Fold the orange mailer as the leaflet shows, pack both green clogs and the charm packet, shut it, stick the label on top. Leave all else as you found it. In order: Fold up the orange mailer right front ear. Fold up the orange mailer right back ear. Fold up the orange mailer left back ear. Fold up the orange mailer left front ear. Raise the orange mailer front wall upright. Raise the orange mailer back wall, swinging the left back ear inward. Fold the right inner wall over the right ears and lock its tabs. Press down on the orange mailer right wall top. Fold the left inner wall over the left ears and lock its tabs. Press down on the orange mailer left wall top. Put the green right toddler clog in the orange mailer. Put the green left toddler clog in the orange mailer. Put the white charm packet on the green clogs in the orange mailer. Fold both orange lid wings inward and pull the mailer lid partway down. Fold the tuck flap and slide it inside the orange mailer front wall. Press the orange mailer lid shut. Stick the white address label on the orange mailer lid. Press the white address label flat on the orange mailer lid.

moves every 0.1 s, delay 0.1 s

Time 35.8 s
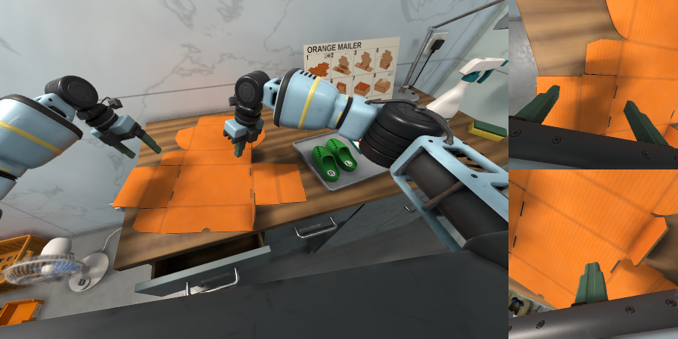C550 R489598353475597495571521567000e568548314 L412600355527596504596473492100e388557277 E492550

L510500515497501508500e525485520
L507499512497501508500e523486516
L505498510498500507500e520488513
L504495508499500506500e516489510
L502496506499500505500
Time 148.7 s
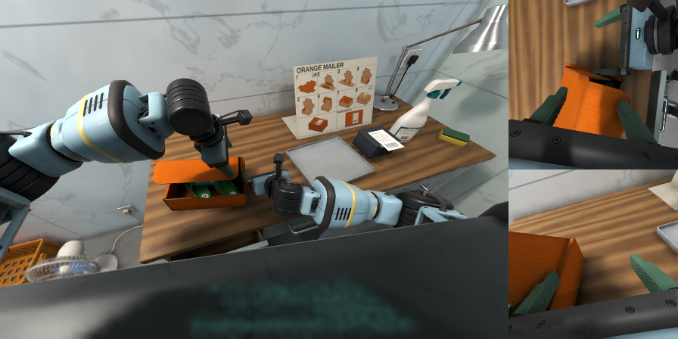C550 R509619353474549583595501530110e599592296 L484589338518593532511530405078e402550296 E492550

R500507499 L498505500
R500508499 L498509502500499500500
L498512504
L494516506
L490520508e494507496
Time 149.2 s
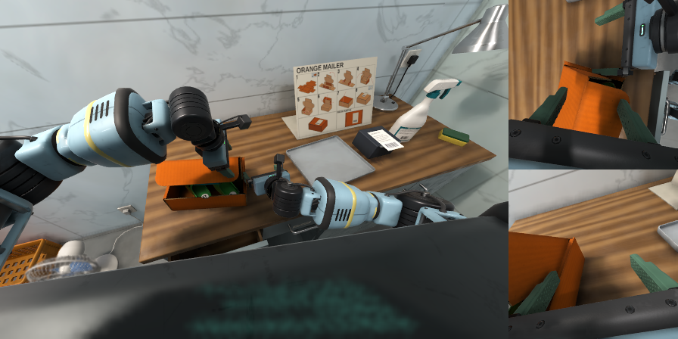C550 R508619353473549583595502530110e599592296 L483594339518593532512530405078e401552296 E492550

R500507499499500497500 L491520512e496506497
L495517516
L498515515
L498515512
L499516507499501500500
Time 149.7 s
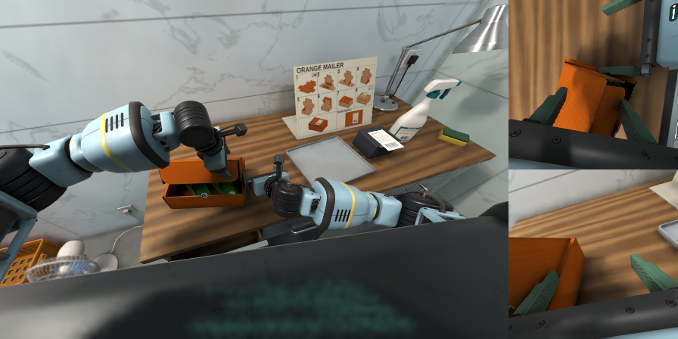C550 R508619353473548583595502530110e599593296 L480603345518593532513530405078e401556295 E492550

L499518503497501500500
L499519499496501500500
L499519497496500500500
L499516495502499501500
L499511494507499501500
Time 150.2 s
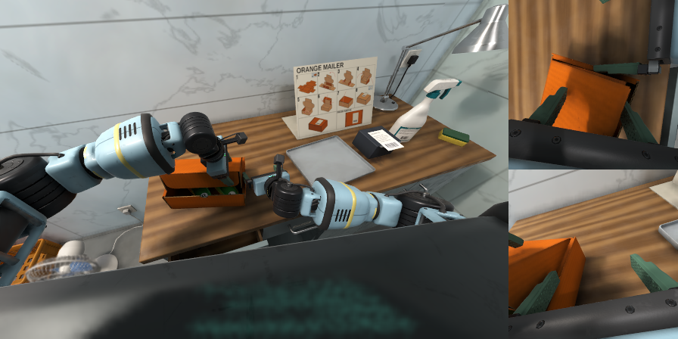C550 R508619353472548583595502530110e599592296 L480612344519595526512524404078e402561295 E492550

L499505497506499501500
hold
hold
hold
L498503499497503500500
